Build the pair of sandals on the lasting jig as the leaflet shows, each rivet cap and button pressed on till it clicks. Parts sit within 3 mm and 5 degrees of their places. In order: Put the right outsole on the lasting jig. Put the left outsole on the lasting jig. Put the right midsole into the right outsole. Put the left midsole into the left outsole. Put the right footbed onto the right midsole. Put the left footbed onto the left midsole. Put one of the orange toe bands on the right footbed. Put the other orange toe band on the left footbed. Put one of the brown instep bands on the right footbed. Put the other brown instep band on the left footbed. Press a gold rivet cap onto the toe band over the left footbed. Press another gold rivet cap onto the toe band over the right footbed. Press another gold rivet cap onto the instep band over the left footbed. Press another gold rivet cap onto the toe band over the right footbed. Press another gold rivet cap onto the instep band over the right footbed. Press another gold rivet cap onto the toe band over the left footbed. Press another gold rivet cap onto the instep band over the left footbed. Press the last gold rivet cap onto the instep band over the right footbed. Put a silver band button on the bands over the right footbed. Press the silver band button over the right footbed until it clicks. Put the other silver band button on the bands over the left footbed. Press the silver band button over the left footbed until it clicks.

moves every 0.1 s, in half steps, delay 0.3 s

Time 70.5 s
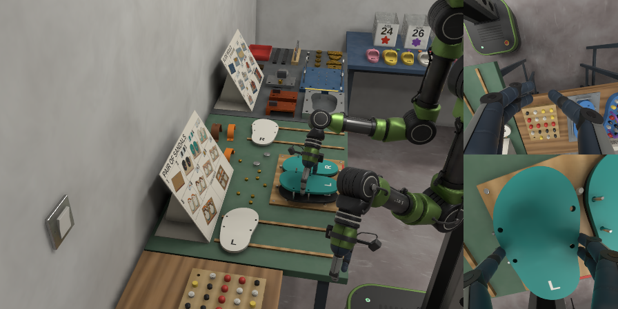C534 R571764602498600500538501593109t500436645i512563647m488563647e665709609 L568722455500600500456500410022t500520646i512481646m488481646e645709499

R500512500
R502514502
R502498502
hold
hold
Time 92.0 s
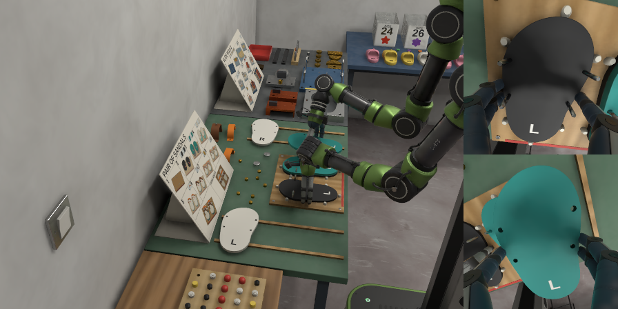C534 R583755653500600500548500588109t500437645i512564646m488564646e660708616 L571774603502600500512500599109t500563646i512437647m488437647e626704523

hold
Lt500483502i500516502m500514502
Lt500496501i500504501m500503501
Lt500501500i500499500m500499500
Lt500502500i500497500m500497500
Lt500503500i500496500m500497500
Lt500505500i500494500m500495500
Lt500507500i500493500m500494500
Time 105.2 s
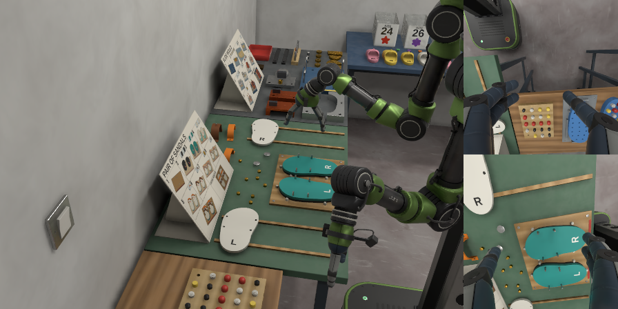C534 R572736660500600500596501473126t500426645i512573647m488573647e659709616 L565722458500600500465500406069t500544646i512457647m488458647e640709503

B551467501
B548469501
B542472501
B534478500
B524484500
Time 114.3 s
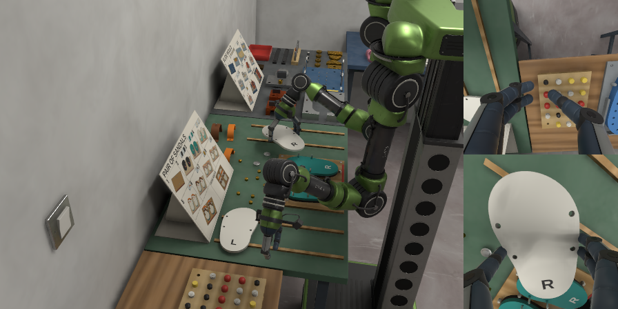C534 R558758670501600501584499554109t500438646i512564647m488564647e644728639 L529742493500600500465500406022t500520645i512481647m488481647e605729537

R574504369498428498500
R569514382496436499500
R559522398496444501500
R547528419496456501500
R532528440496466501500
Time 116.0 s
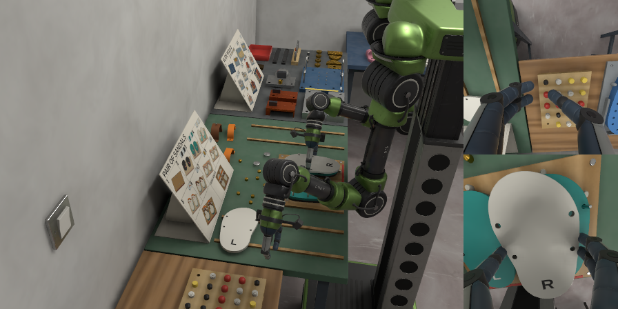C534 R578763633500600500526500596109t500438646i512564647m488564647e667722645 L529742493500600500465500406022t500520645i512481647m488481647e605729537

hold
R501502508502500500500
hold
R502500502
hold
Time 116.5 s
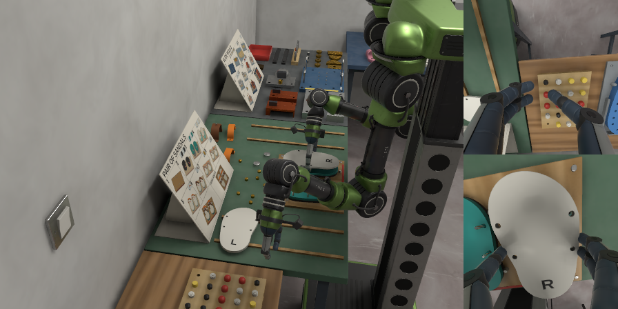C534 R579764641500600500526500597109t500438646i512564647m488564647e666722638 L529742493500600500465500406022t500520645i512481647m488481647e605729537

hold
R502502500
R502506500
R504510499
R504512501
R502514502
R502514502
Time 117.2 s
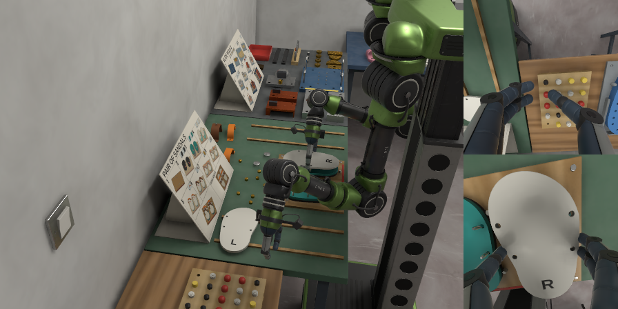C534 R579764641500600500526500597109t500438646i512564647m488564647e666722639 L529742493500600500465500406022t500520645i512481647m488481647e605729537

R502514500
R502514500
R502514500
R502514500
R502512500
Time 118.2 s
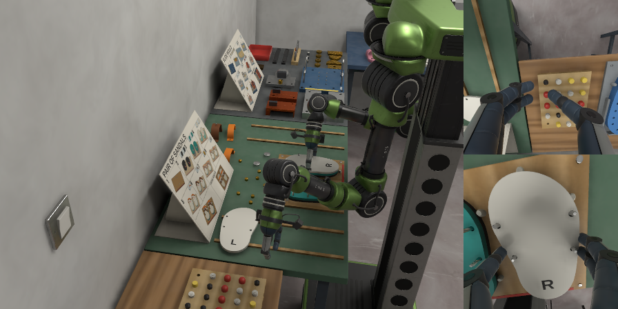C534 R579770641500600500526500597109t500438645i512564647m488564647e667721638 L529742493500600500465500406022t500520645i512481647m488481647e605729537

Rt500498500i500501500m500501500
R500500502t500497500i500503500m500503500
Rt500497500i500504500m500504500
Rt500494500i500507500m500507500
Rt500493500i500504500m500504500
hold
Ri500499500
hold
R502500500
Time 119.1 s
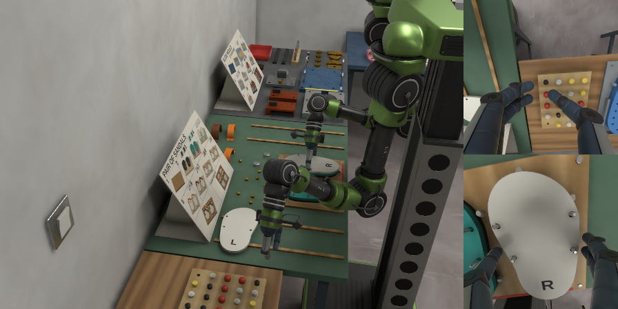C534 R579770641500600500526500597126t500428645i512572647m488572646e667721638 L529742493500600500465500406022t500520645i512481647m488481647e605729537

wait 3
R502490500
R502472500
R495450493500496500500
R482432481500486502500
R460434458499470504500
R433446429497452507500
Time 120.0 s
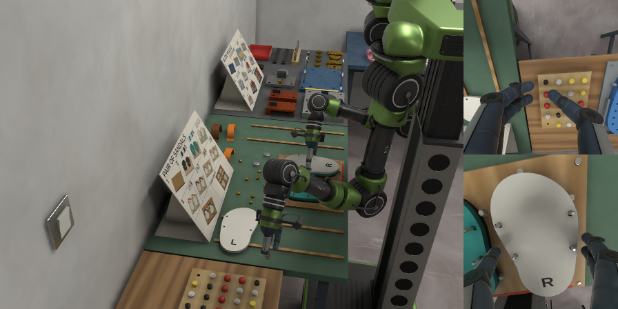C534 R579767641500600500526500597126t500427645i512571647m488572646e667721638 L529742493500600500465500406022t500520645i512481647m488481647e605729537

R410466404496436511500
R397486388494426513500
R392500381495420517500
R389510377494418521500
R389516375495418527500
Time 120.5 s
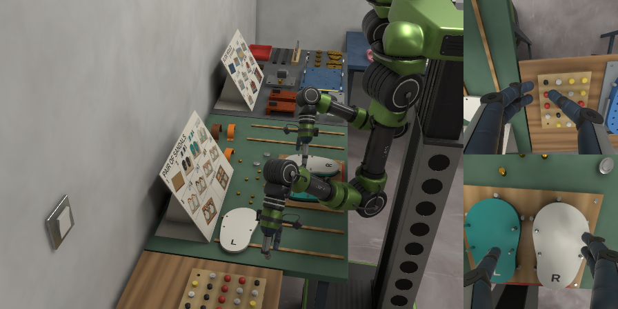C534 R567757629495600499499501600126t500427645i512571647m488572646e655726646 L529742493500600500465500406022t500520645i512481647m488481647e605729537

R389524377496416533500
R390528381499414539500
R391530387502410544500
R393524397505406550500
R399516408510404555500
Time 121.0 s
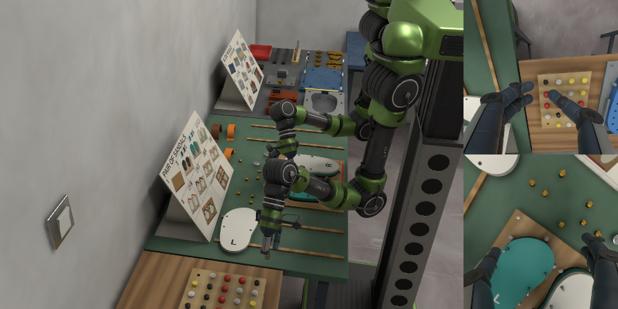C534 R542760603479597490441496580126t500427645i512571647m488572646e623729645 L529742493500600500465500406022t500520645i512481647m488481647e605729537

R405506421516404556500
R414496436522406557500
R422488449530406554500
R430484458537406550500
R437486464544406543500
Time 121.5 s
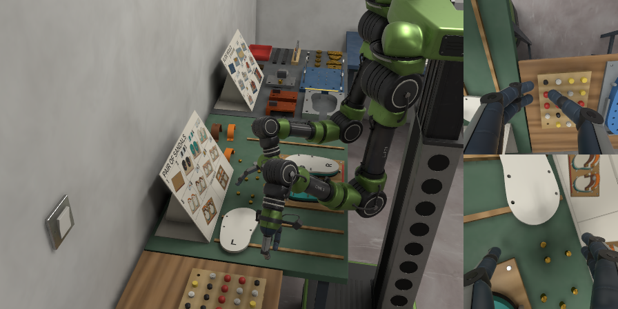C534 R520764585456587477411463528126t500427645i512571647m488572646e607726637 L529742493500600500465500406022t500520645i512481647m488481647e605729537

R441488468549408536500
R447494467555408527500
R455498463558408518500
R464502460563408509500
R477504459563408499500
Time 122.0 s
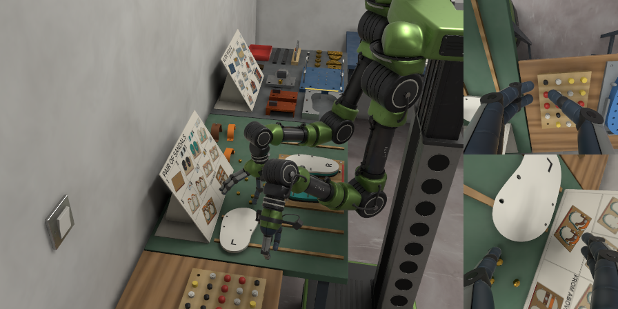C534 R508761578449581471427441466126t500427645i512571647m488572646e599723630 L529742493500600500465500406022t500520645i512481647m488481647e605729537

R489504459562406493500
R497502462559406488500
R505502460552402487500
R511502461548400485500
R513504461542398484500
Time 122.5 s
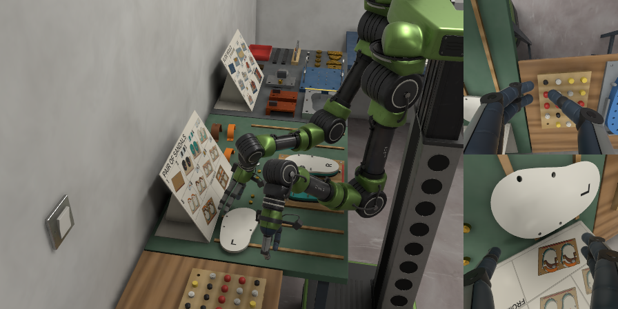C534 R501763570467592479476471408126t500427645i512571647m488572646e586712615 L529742493500600500465500406022t500520645i512481647m488481647e605729537

R515504461538396485500
R517504460532394486500
R519506460526392487500
R518506462520396488500
R516504467516406489500
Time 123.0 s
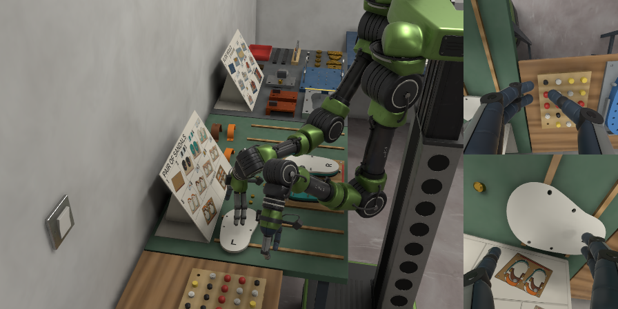C534 R503764562487599491536496407126t500427645i512571647m488572646e583707608 L529742493500600500465500406022t500520645i512481647m488481647e605729537

R513502471511420492500
R512502478507436493500
R509502484503456495500
hold
R504498497500488500500
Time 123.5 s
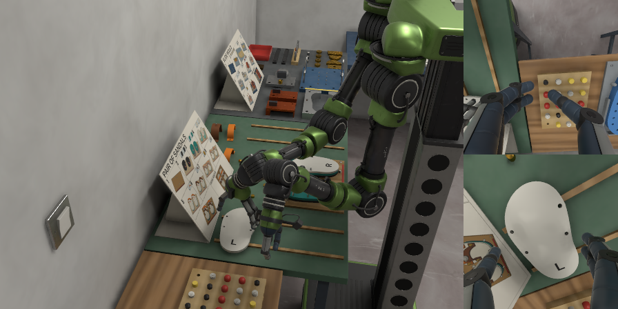C534 R507765555499600499587500451126t500427645i512571647m488572646e586707606 L529742493500600500465500406022t500520645i512481647m488481647e605729537

hold
R502498502
hold
hold
hold
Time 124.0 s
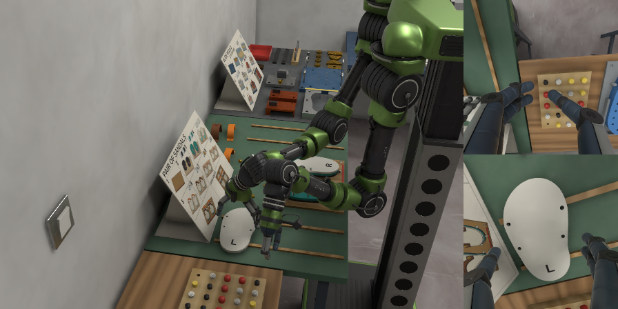C534 R507765554500600500592500462126t500427645i512571647m488572646e586708606 L529742493500600500465500406022t500520645i512481647m488481647e605729537

R501520504500502500500
R501540504
R501552504
R501548504
R503532504
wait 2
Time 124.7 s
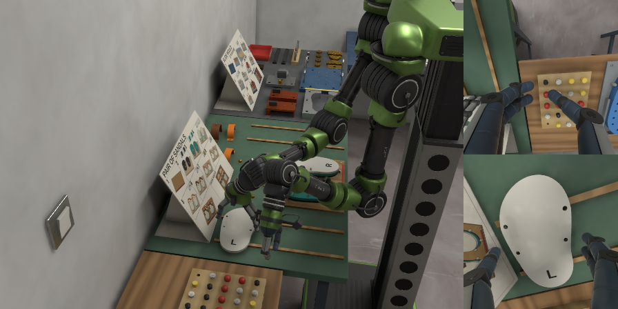C534 R507770554501600500592499461126t500427645i512571647m488572646e586708606 L529742493500600500465500406022t500520645i512481647m488481647e605729537

hold
hold
hold
hold
Rt500506500i500495500m500494500
hold
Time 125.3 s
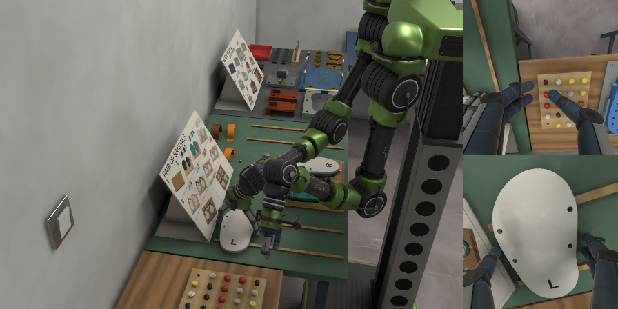C534 R507775554500600500592500461126t500427645i512571647m488572646e586708606 L529742493500600500465500406022t500520645i512481647m488481647e605729537

Ri500495500m500495500
Rt500505500i500496500m500495500
Rt500506500i500496500m500495500
Rt500503500i500496500m500495500
Rt500505502i500497501m500496501
Rt500515503i500490502m500488502
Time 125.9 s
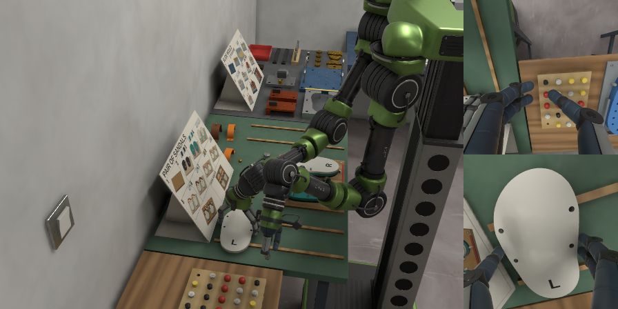C534 R507775554500600500592500461114t500434645i512565647m488565646e586708606 L529742493500600500465500406022t500520645i512481647m488481647e605729537

Rt500526503i500482503m500481503
Rt500529502i500479503m500478503
Ri500478502m500476502
Ri500477502
hold
hold
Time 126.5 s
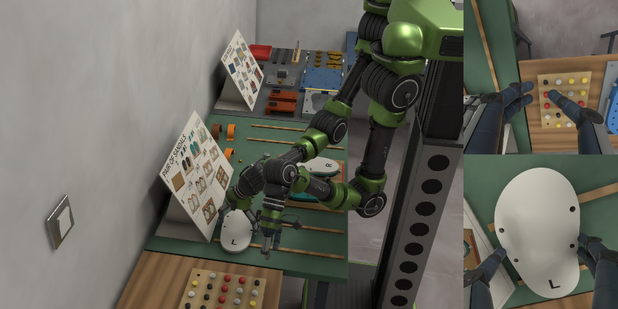C534 R507775554500600500592500461109t500437646i512564647m488564646e586708606 L529742493500600500465500406022t500520645i512481647m488481647e605729537

R502478502
R502460500500504502500
R506446497498524502500
R509446492496548503500
R512458488492572503500
R515474483492590503500
R517488481490600504500
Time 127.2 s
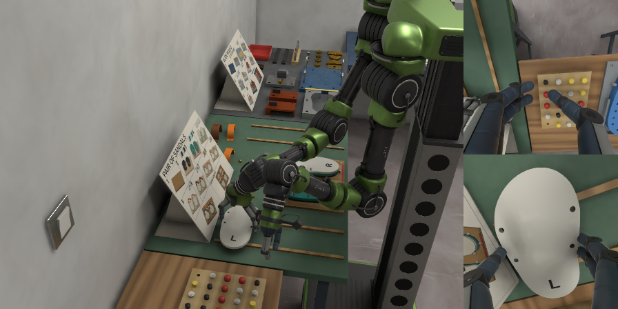C534 R507768553499600499587500452109t500437646i512564647m488564646e586707605 L529742493500600500465500406022t500520645i512481647m488481647e605729537

R517496481490604504500
R517500481489604504500
R517500481486606502500
R517502481482606503500
R515502481482606501500
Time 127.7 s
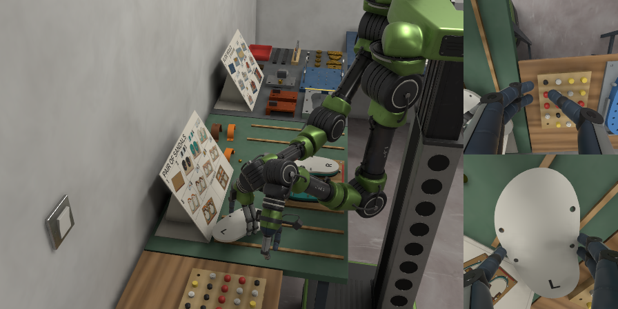C534 R510765549494600494539496408109t500437646i512564647m488564646e581699598 L529742493500600500465500406022t500520645i512481647m488481647e605729537

R513504483480606500500
R509502484479604498500
R508502488479604496500
R505500491479604494500
R504500497482606489500
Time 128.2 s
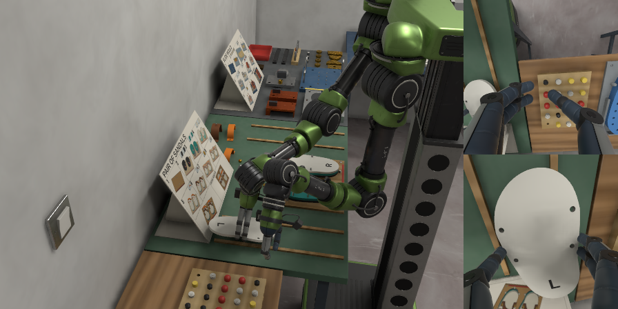C534 R512766545487598488475485404109t500437646i512564647m488564646e576692594 L529742493500600500465500406022t500520645i512481647m488481647e605729537

R504500501485606484500
R509498506489606482500
R515496514491604481500
R522496522495604481500
R530494533494604479500
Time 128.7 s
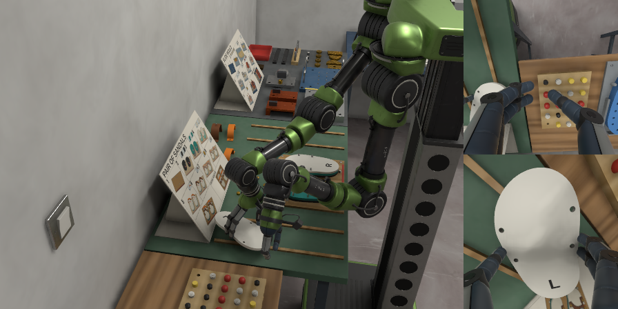C534 R513767543483598487418479447109t500437646i512564647m488564646e572690596 L529742493500600500465500406022t500520645i512481647m488481647e605729537

R543490549496606478500
R557484567497606480500
R574476588499604482500
R589466604499602484500
R599460614499598484500
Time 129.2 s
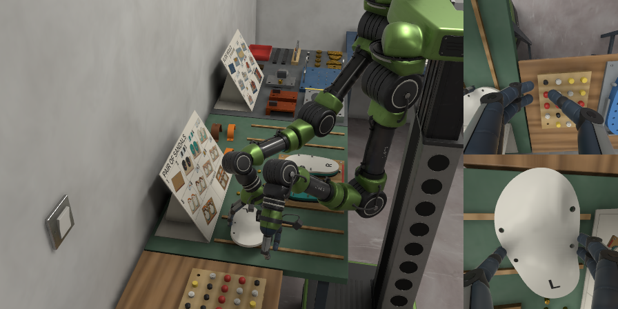C534 R518766549489599494402490517109t500437646i512564647m488564646e575699605 L529742493500600500465500406022t500520645i512481647m488481647e605729537

R605460622500596486500
R607466623500594490500
R609474623501594492500
R609482623501592494500
R609490623501592494500
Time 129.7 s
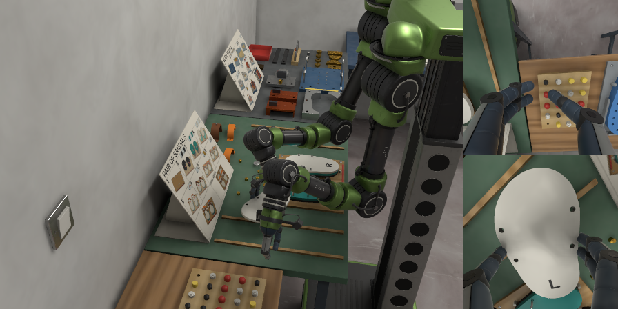C534 R535760569496600498435499576109t500437646i512564647m488564646e595720626 L529742493500600500465500406022t500520645i512481647m488481647e605729537

R609498623501592496500
R606506619502590498500
R598514609502582498500
R584522595500572498500
R566526574500556500500
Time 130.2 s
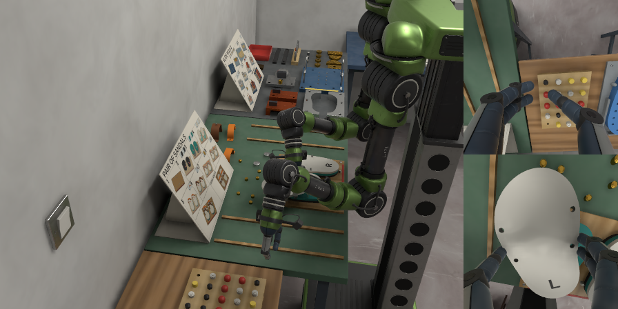C534 R557757593500600499493501600109t500437646i512564647m488564646e626729645 L529742493500600500465500406022t500520645i512481647m488481647e605729537

R548528554502542500500
R530520533
R515512518502512500500
hold
hold
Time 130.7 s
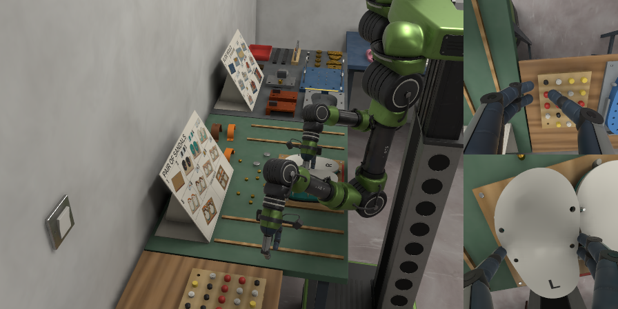C534 R572762609501600499535501594109t500437646i512564647m488564646e654726657 L529742493500600500465500406022t500520645i512481647m488481647e605729537

hold
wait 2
R498498478500500502500
R495500458
R493502448
R494506454500500502500
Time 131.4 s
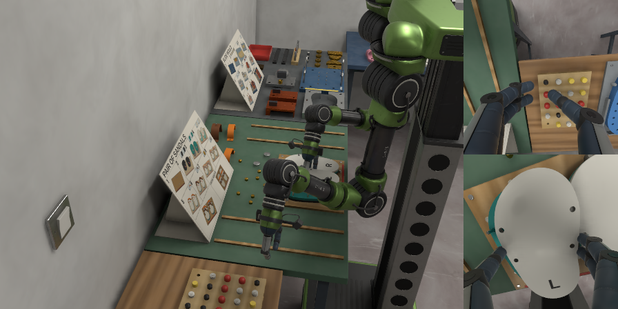C534 R573763610501600500538500592109t500437646i512564647m488564646e658724658 L529742493500600500465500406022t500520645i512481647m488481647e605729537

R497504470m500475502
hold
hold
hold
hold
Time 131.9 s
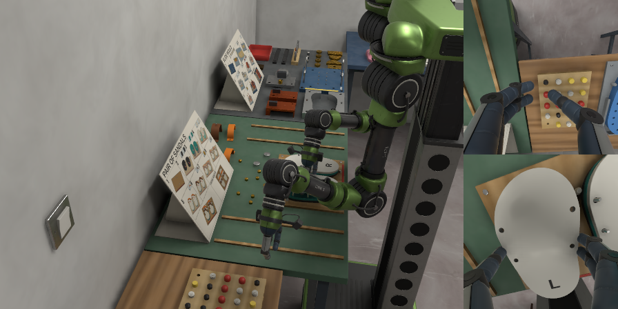C534 R571764602499600500538500592109t500437646i512563647m488564646e652726660 L529742493500600500465500406022t500520645i512481647m488481647e605729537

R502502500
R502506502
R500512502500498500500
R500514502
R502514502
R502514500
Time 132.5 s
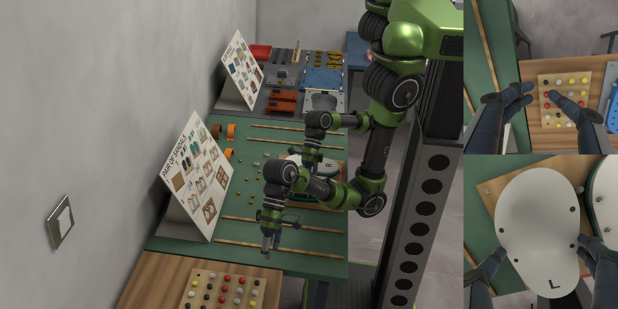C534 R571764602499600500538500592109t500437646i512563647m488564646e652726660 L529742493500600500465500406022t500520645i512481647m488481647e605729537

R502514500
R502514500
R502514500
R502516502
R502512502
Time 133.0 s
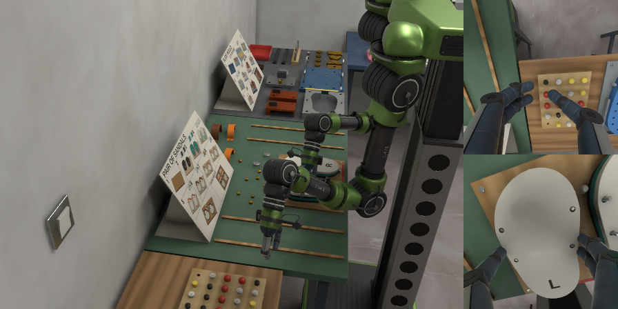C534 R571767602499600500538500593109t500437646i512563647m488564646e652726660 L529742493500600500465500406022t500520645i512481647m488481647e605729537

R502508502
hold
hold
R502500500
hold
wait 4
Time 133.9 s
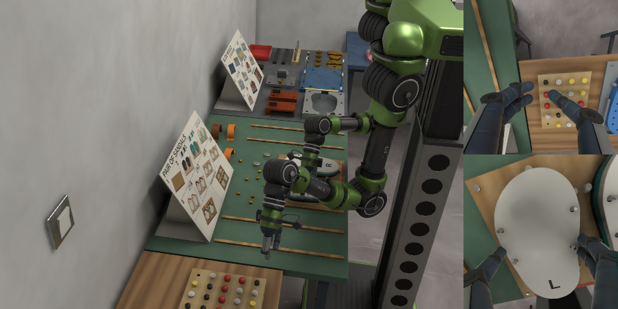C534 R571769602499600500538500593109t500437646i512563647m488564646e653726660 L529742493500600500465500406022t500520645i512481647m488481647e605729537

Rt500520502i500483503m500481503
Rt500507501i500494501m500494501
Rt500499500i500501500m500501500
Rt500498500i500502500m500502500
Rt500497500i500503500m500503500
Rt500496500i500504500m500504500
Rt500493500i500506500m500506500
R500498502i500504500
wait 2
Rm500499500
Rm500499500
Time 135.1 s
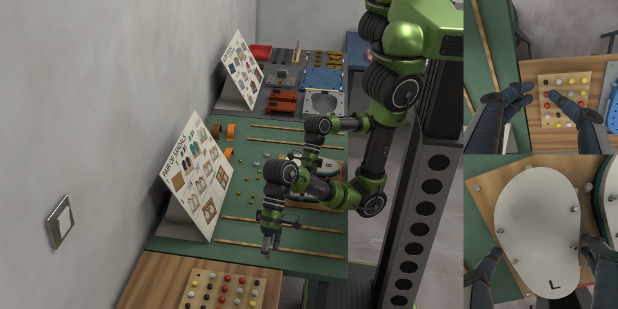C534 R571770602499600500538500593126t500427645i512572646m488572646e653726660 L529742493500600500465500406022t500520645i512481647m488481647e605729537

Rm500499500
hold
R502498500
R502488500
R502478500
R502466500
R502462502
R502470502
R502482502
hold
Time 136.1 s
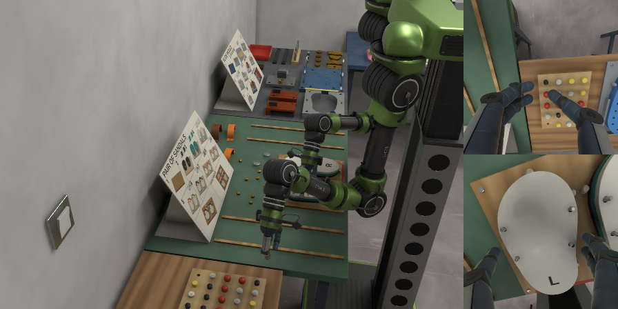C534 R571766602499600500538500593126t500427645i512572646m488571646e652726660 L529742493500600500465500406022t500520645i512481647m488481647e605729537

hold
hold
hold
R485486519t500509500i500491500m500490500
R469474542500498500500t500513500i500487500m500486500
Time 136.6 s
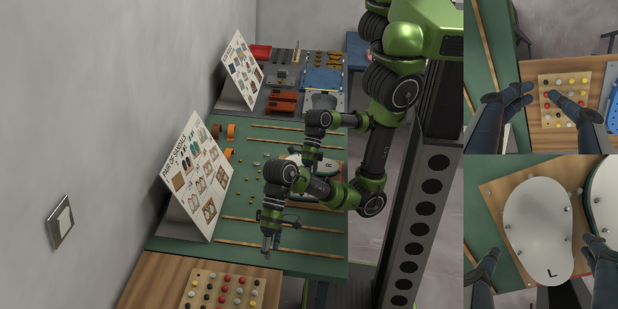C534 R571763602499600500538500593126t500427645i512572646m488571646e652726659 L529742493500600500465500406022t500520645i512481647m488481647e605729537

R447468570t500512500i500488500m500488500
R433472593500496500500t500505500i500496500m500494500
R422480611500494500500t500502500i500498500m500497500
R414488623t500508501i500494501m500494501
R413496629502494500500t500503501i500498501m500498501
R411500631502494500500t500501500i500499500m500501500
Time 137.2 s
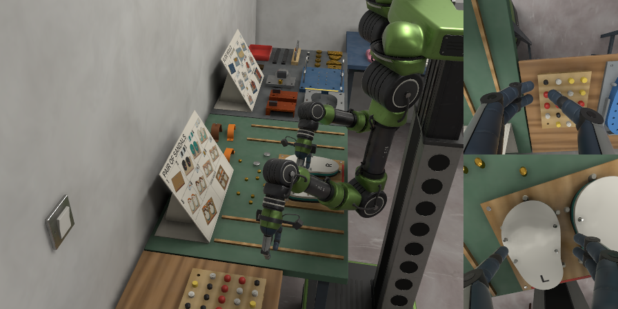C534 R564759611499600500537501593102t500439645i512559647m488558646e650727654 L529742493500600500465500406022t500520645i512481647m488481647e605729537

R411502631502494500500m500503500
R411504631502494502500
R412504633502494502500
R414504633502494502500
R414504633502494502500
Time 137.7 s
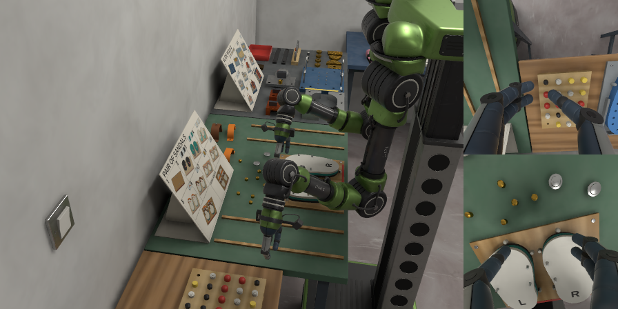C534 R545758638500600499533501595097t500442646i512557647m488557647e631729647 L529742493500600500465500406022t500520645i512481647m488481647e605729537

R413504631504494499500
R411504631504494501500
R411504631502494502500
R413504631502494502500
R416504633502494502500
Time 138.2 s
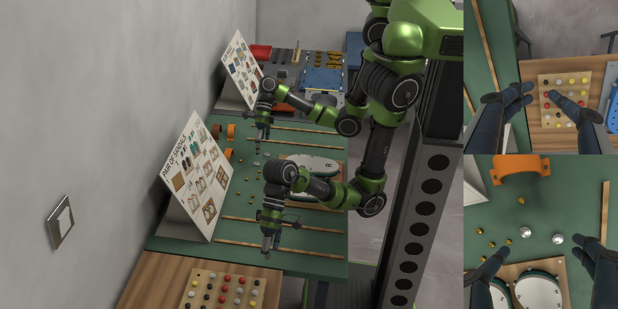C534 R528759665499600500528500596098t500442646i512557647m488557647e609727655 L529742493500600500465500406022t500520645i512481647m488481647e605729537

R418502632502490502500
R421502630502486502500
R430500620500484500500
R441502606500482500500
R456502585500482500500
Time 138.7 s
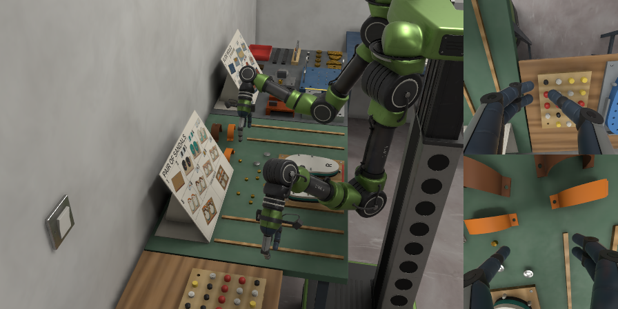C534 R511761692499600501523500597098t500442646i512557647m488557647e589717670 L529742493500600500465500406022t500520645i512481647m488481647e605729537

R469502564500486500500
R483500540500490500500
hold
hold
hold
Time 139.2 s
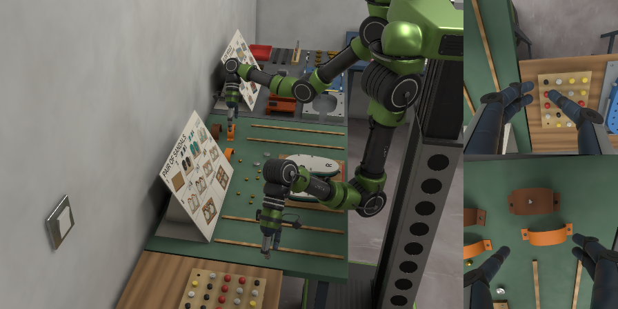C534 R501762710500600500513500599098t500442646i512557647m488557647e577705681 L529742493500600500465500406022t500520645i512481647m488481647e605729537

hold
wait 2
R506526499
R508552499
R510568498
R506562499502500500500
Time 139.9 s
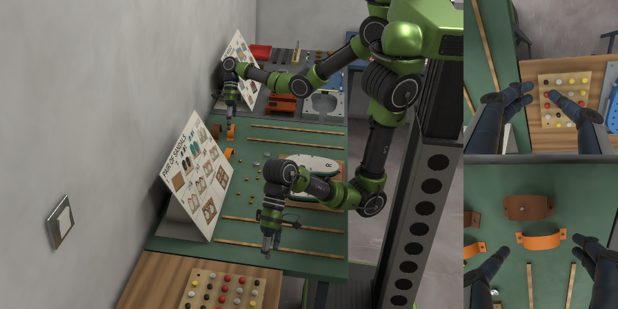C534 R500762712500600500511500599098t500442646i512557647m488557647e575703683 L529742493500600500465500406022t500520645i512481647m488481647e605729537

R504542499
hold
hold
hold
hold
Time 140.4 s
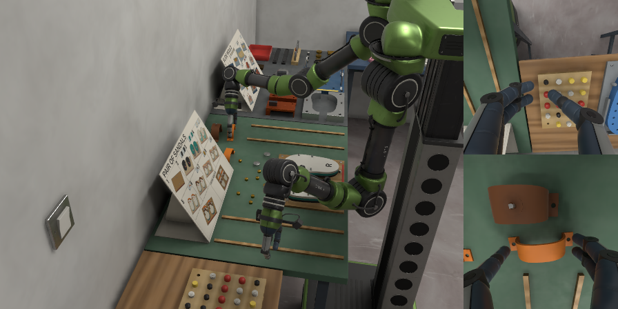C534 R501773712500600500511499599098t500442646i512557647m488557647e574702683 L529742493500600500465500406022t500520645i512481647m488481647e605729537

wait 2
Rt500505500i500496500m500495500
hold
Ri500496500
Rt500505500i500496500m500495500
Rt500505500i500496500m500495500
Ri500495500m500495500
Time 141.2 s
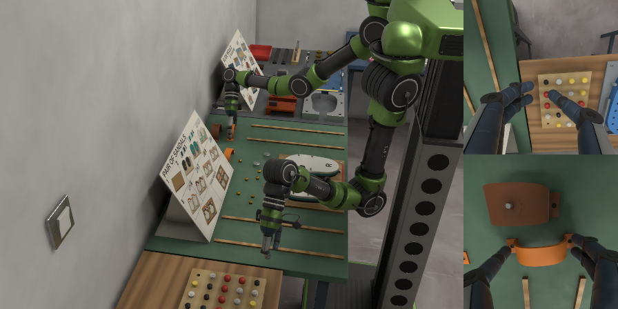C534 R501774712500600501511499599092t500445646i512555647m488554647e574702683 L529742493500600500465500406022t500520645i512481647m488481647e605729537

Rt500505500i500495500m500495500
Rt500505500i500495500m500495500
Rt500500499i500495500m500499500
Rt500503500i500498500m500498500
Rt500510500i500493500m500492500
Rt500519499i500489500m500487500
